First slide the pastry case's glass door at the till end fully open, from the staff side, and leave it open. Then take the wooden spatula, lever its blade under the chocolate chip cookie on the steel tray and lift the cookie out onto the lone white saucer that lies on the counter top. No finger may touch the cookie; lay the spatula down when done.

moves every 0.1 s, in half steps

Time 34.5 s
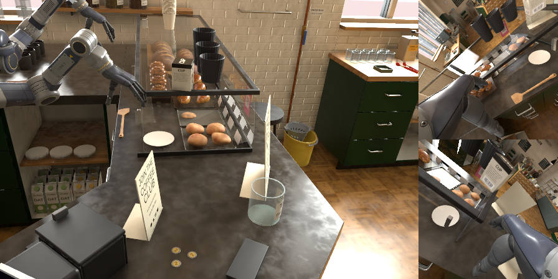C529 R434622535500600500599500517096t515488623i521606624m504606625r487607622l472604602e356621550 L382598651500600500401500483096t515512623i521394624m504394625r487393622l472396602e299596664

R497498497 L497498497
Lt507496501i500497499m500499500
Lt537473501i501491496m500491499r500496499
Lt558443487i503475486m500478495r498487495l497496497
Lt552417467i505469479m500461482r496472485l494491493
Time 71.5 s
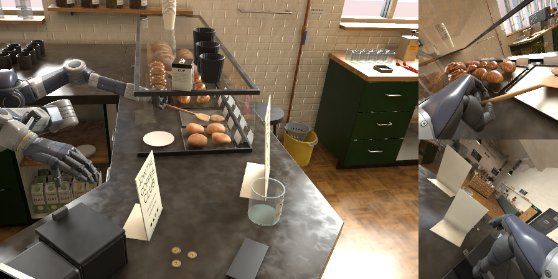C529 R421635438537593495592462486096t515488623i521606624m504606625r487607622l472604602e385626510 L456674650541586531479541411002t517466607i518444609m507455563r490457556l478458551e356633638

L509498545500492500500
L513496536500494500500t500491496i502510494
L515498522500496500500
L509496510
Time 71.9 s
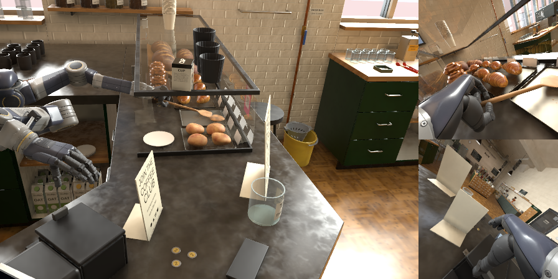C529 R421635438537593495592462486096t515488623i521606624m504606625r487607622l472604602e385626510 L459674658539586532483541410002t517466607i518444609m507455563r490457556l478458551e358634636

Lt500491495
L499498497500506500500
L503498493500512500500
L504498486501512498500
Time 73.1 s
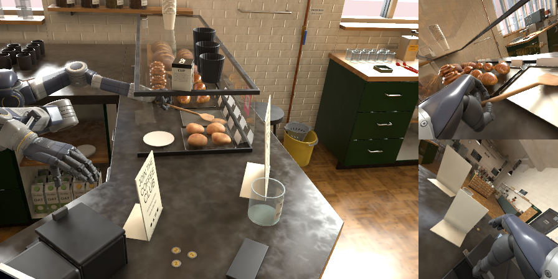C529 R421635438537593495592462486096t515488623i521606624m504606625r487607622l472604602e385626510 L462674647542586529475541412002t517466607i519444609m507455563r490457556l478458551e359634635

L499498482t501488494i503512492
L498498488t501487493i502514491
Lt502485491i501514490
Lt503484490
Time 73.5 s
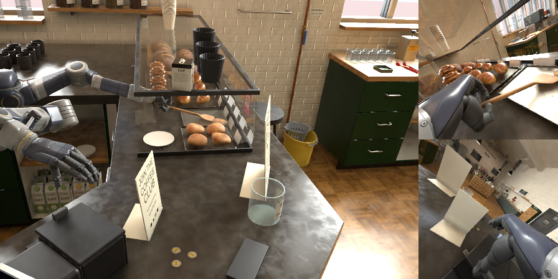C529 R421635438537593495592462486096t515488623i521606624m504606625r487607622l472604602e385626510 L462674644542586529475541412002t516467608i519445608m507455563r490457556l478458551e360634634

Li503515490
Lt503483490
hold
Lt503483489i503516489
L497498501t503482489
hold
Lt503482488
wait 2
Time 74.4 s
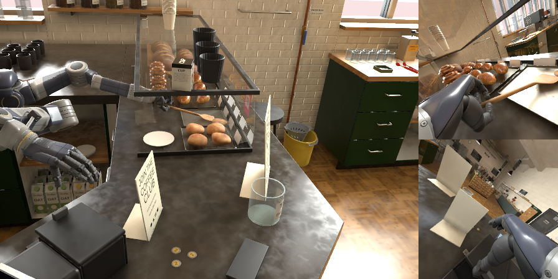C529 R421635438537593495592462486096t515488623i521606624m504606625r487607622l472604602e385626510 L462674644542586528475541412002t517467607i519445608m507455563r490457556l478458551e360634634

L492500503
L485500504
L488498503
hold
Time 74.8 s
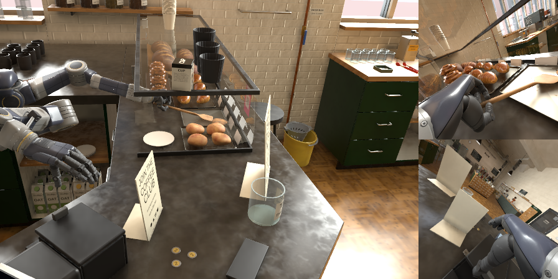C529 R421635438537593495592462486096t515488623i521606624m504606625r487607622l472604602e385626510 L460674645542586529475541412002t517467607i519445608m507455563r490457556l478458551e359633635

L497498501
hold
hold
L494498498504506500500
L493498497508512501500
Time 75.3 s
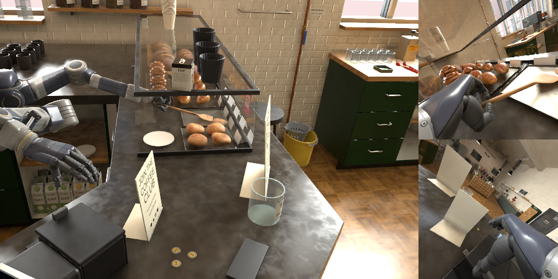C529 R421635438537593495592462486096t515488623i521606624m504606625r487607622l472604602e385626510 L460674645543586529472543414002t517467607i519445608m507455563r490457556l478458551e358633636

L497498497508514501500
L506498496506512501500
L510498498
L510498496
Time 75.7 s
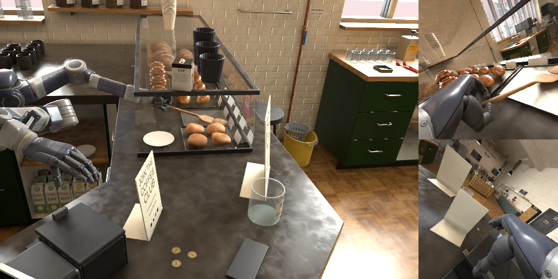C529 R421635438537593495592462486096t515488623i521606624m504606625r487607622l472604602e385626510 L462674644544585529466546418002t517467607i519445608m507455563r490457556l478458551e357633637

hold
hold
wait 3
L500498500
L503498499
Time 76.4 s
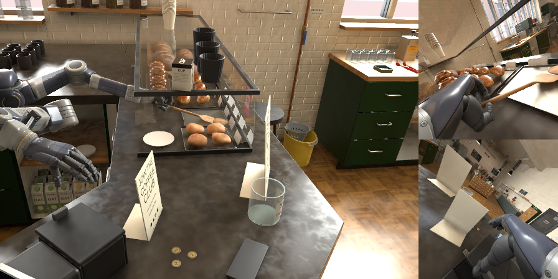C529 R421635438537593495592462486096t515488623i521606624m504606625r487607622l472604602e385626510 L462674644544585529466546418002t517467607i519445608m507455563r490457556l478458551e358633637

L503498497
L503500497
L503500497
L503498497t504481488
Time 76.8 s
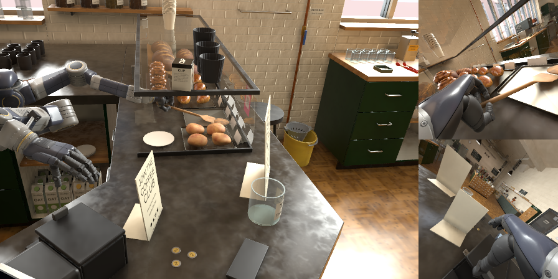C529 R421635438537593495592462486096t515488623i521606624m504606625r487607622l472604602e385626510 L464674644544585529466546418002t517467607i519445608m507455563r490457556l478458551e358634636

L503498499
L503498499
L503498499
L503498497
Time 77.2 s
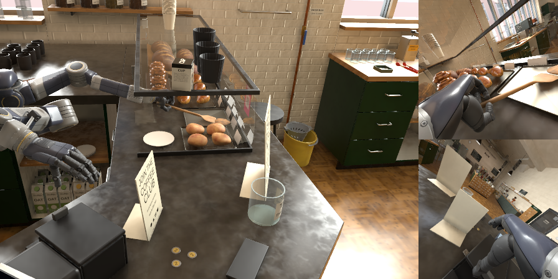C529 R421635438537593495592462486096t515488623i521606624m504606625r487607622l472604602e385626510 L464673644544585530466546418002t517467607i519445608m507455563r490457556l478458551e359634635

L506500496
L506500496
L498500499500500500500
hold
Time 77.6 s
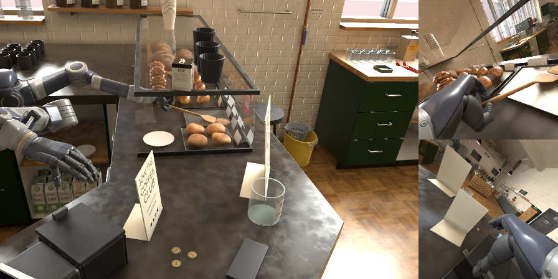C529 R421635438537593495592462486096t515488623i521606624m504606625r487607622l472604602e385626510 L464674644544585530466546418002t517467607i519445608m507455563r490457556l478458551e359634635

hold
L499498497
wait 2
L503492497501502498500
L506484496
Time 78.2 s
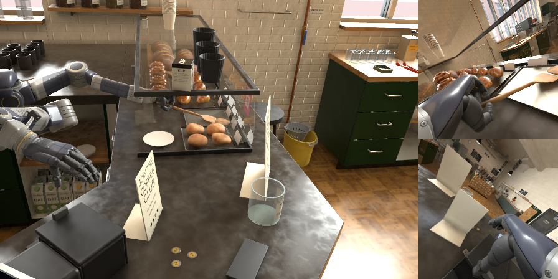C529 R421635438537593495592462486096t515488623i521606624m504606625r487607622l472604602e386626510 L465673644544585530466546418002t517467607i519445608m507455563r490457556l478458551e359634635

L509482495
L509484495
L507490494
hold
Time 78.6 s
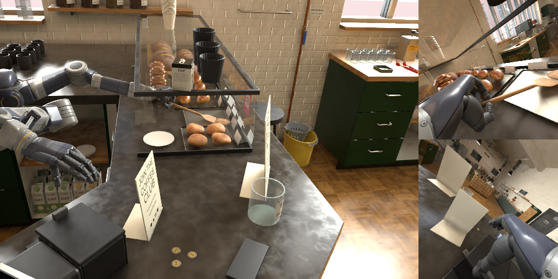C529 R421635438538593495591462486096t515488623i521606624m504606625r487607622l472604602e385626510 L466670644544585530466547418002t517467607i519445608m507455563r490457556l478458551e360633634

Lt504481487i503516490
hold
hold
L502498494499502497500
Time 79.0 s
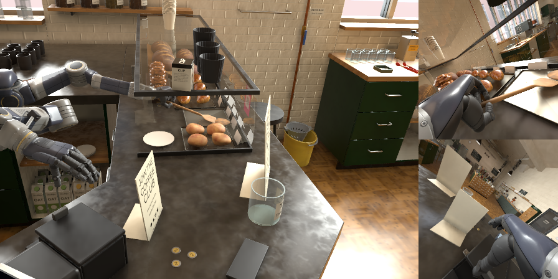C529 R421635438537593495592462486096t515488623i521606624m504606625r487607622l472604602e386626510 L466669644544585530466547418002t517466607i519444609m507455563r490457556l478458551e360633634

L504496495498502495500
L504496495499500493500
L504496495498500495500
hold
